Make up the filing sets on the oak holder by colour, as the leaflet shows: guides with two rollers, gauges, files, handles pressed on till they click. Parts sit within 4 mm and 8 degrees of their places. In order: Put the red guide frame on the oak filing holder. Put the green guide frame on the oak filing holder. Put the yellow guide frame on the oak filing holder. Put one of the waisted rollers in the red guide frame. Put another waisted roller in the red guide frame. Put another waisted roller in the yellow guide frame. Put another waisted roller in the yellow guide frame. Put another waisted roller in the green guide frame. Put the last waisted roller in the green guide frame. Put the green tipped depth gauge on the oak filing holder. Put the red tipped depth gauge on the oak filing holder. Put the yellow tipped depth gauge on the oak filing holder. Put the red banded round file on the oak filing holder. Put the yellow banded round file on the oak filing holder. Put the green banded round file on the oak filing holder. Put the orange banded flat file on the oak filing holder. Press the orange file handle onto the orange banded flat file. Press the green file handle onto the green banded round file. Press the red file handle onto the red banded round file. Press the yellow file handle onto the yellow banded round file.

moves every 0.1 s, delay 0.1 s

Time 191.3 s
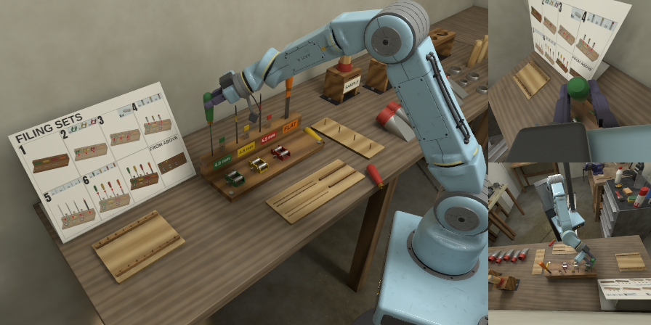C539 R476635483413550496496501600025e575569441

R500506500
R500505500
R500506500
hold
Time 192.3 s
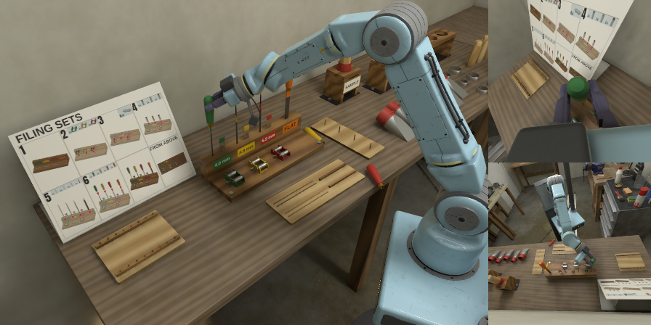C539 R476637483413549496496500600025e575570442

R500494500
hold
hold
hold
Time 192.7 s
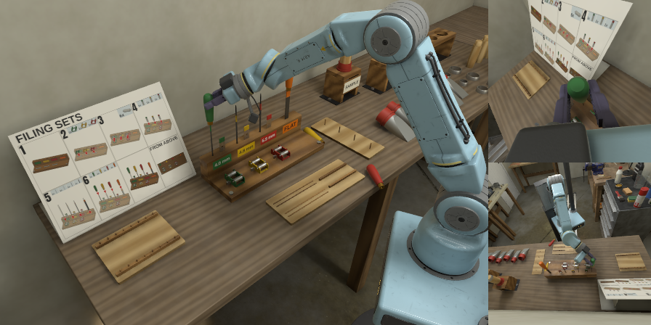C539 R475635483413550496496501600025e575569441

hold
R500501501
R500502501
R500503501
R500503501
R500503501
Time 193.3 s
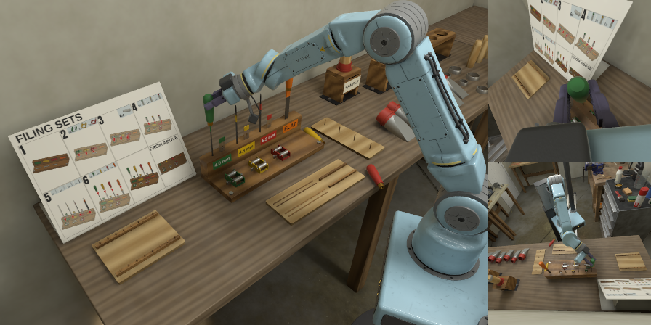C539 R475636483413550496496501600025e575570442

hold
R500500500501500500500
hold
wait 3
R500500500501500500513
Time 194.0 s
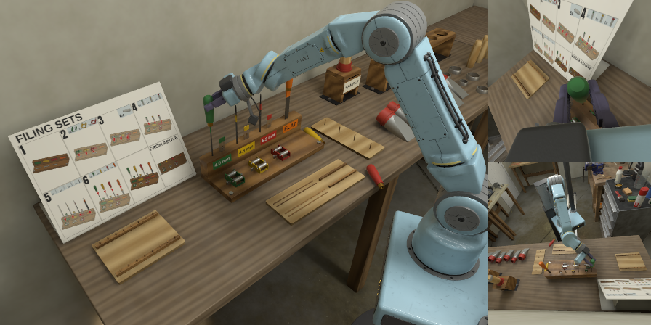C539 R475637483413550496496501600025e575570442

hold
hold
hold
R500500499
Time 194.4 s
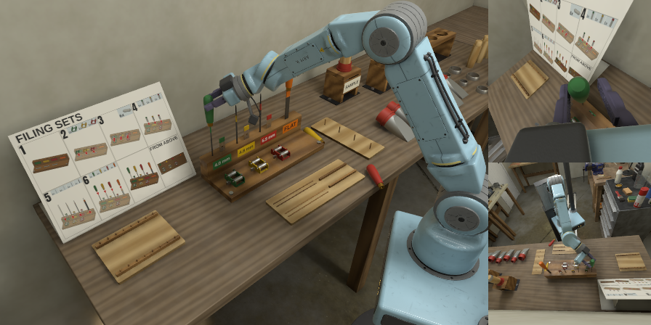C539 R475637483413550496496500600038e575570442

R501500496
R501500495
R502499497
R505497500
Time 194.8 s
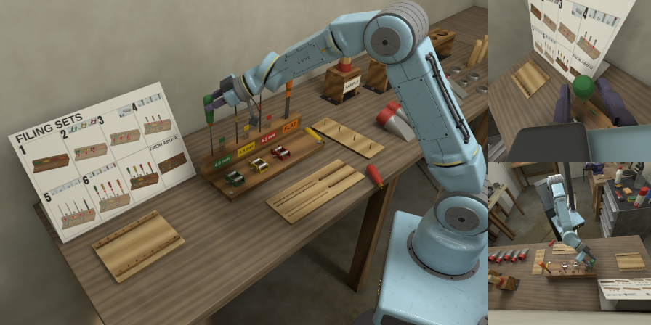C539 R476637482413550496496500600038e575569441

R509495501
R511494500
R510494500
R507496500
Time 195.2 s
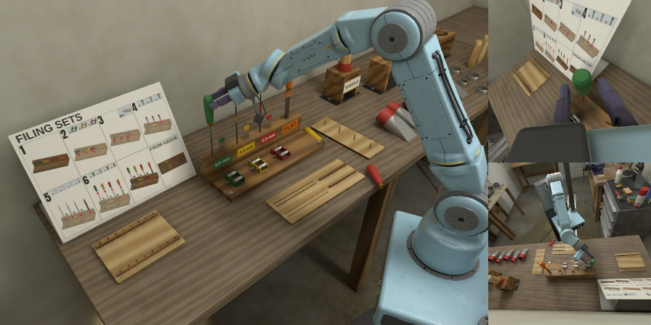C539 R480634482413550496496500600038e578568440

R503498500
hold
R500500500
hold
R504498500
R510495500499500500500
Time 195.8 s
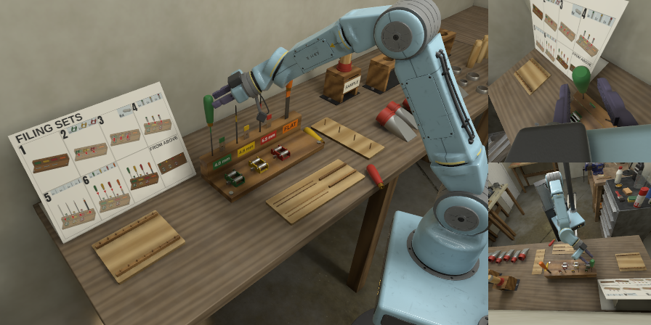C539 R481634482413550496496500600038e579567440

R520495501498501499496
R528499503497504496500
R533506503494507492500
R535514503492509490500
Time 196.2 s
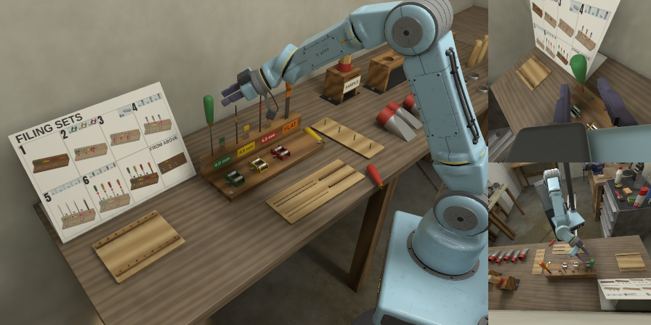C539 R489632482414552497498503600038e584563438

R536520504491510488500
R536522504490511487500
R536522503490511487500
R536521503490511487500
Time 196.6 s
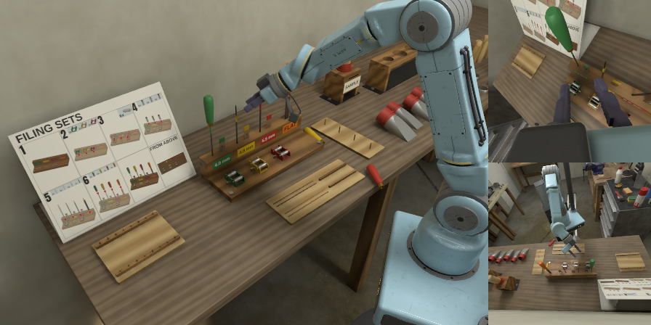C539 R504640484424565501514515598034e590561435

R535521503490510488500
R535522503490510488500
R536521503490511487500
R536520502491511487500
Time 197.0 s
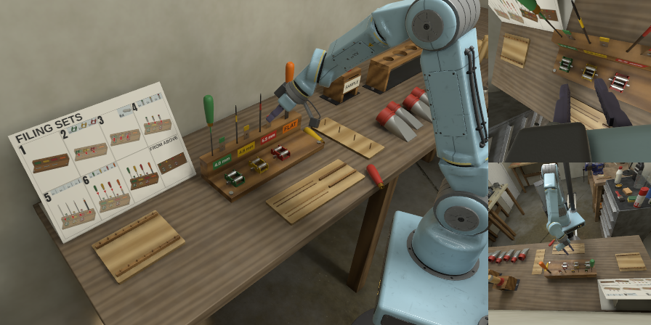C539 R520649486437578502534525591034e592560434

R537521502491511487500
R536521503490511487500
R536521503490511487500
R535520502490510488500
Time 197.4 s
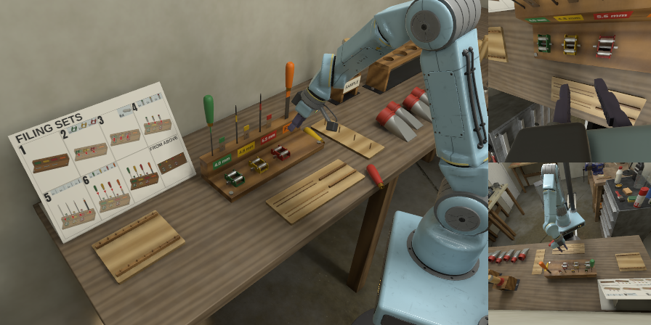C539 R536658487454589499553529579034e591560434

R536520502490510488500
R536520502490511488500
R536520502490511487500
R536520502490510487500e484510511
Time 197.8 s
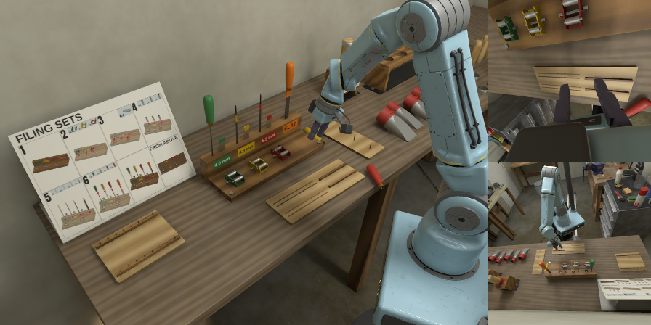C539 R551667488469595491570529565034e588562438

R535520502490510488500
R535520501491511488500
R537519502491511487500
R536519502490511487500
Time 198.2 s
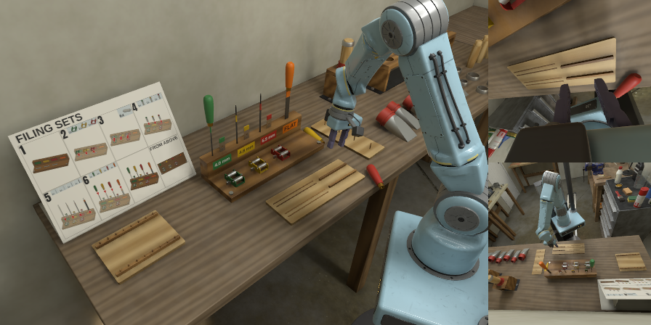C539 R567675489485597481585523548034e582566443

R535519502490511488500
R536519501490511488500
R535519500490510488500
R534519501490510488500
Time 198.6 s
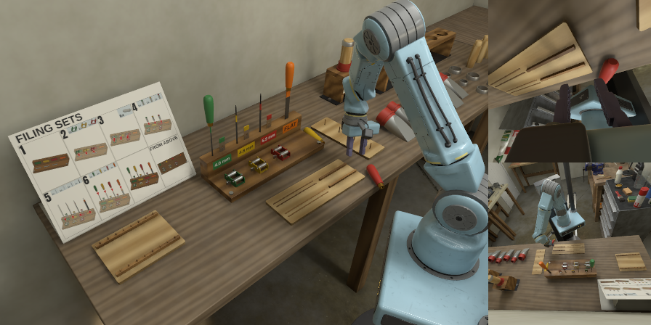C539 R583684489498595468594512531034e577574453

R528519499492508490500
R517518496496505494500
R508513495498502497500
hold
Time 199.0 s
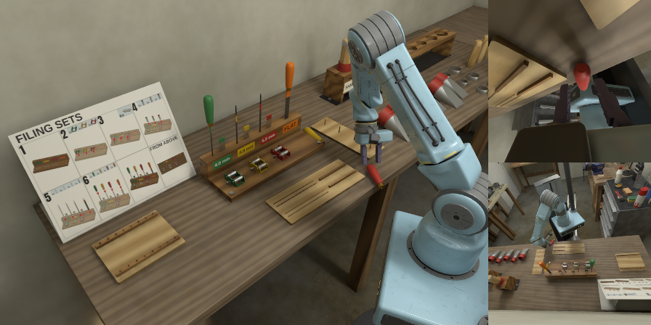C539 R594692489507590458598501518034e573582463

R500501500
hold
hold
R500503499
R501506497
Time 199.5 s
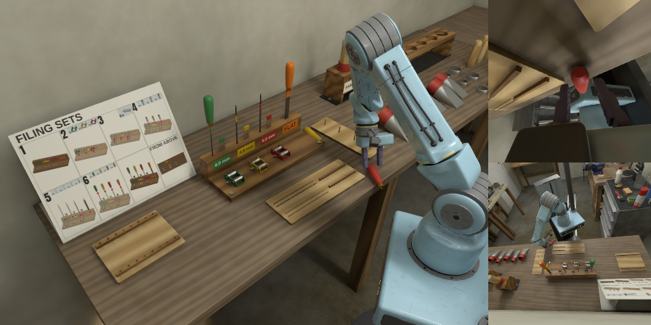C539 R595693488508590457598500518034e572583464

R502510495e495506503
R503512494e494507504
R503510496
R503506498
